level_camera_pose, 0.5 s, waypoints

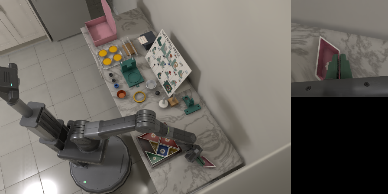R 328 1517 296, 60 57 -56, -68 0 -74, 4. Base. Camera 1549, -2 89 46, 100 2 0
R582879324560557444432500426004 B500500500

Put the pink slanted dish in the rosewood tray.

R579871325559558444431500427000
